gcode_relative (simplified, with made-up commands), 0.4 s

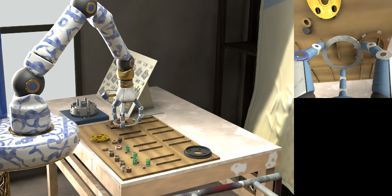R 437 211 66, 0 0 -100, 36 93 0, 103, tips 0 -61 147, 51 29 147, -51 29 146. Base. Camera 144 -1590 708, 20 94 -29, 98 -21 1

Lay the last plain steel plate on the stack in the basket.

G91 G1 X-49.5 Y79.6 Z26.2 A0.0 B-0.1 C0.0 S88.9
